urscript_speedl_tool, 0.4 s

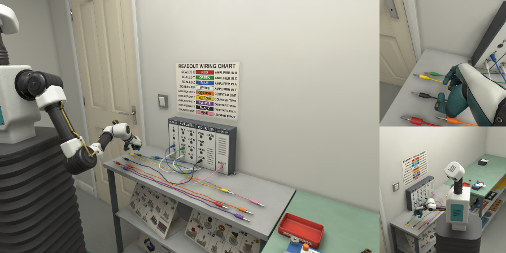R -367 511 1297, -35 88 32, 70 2 71, 11, tips 17 28 106, 18 66 108, 7 43 74, -10 40 66, -21 39 59. Base. Camera 595, -1 28 96, 100 2 0

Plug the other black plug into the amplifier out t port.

speedl(in_tool([-0.016, -0.005, 0.072, 0.08, -0.01, -0.13]), a=5)
rq_move(225)
set_thumb([0.000, 0.000, 0.000])
set_index([0.000, 0.000, 0.000])
set_middle([0.000, 0.000, 0.000])
set_ring([0.000, 0.000, 0.000])
set_little([0.000, 0.000, 0.000])
set_base([0.000, 0.000, 0.000])
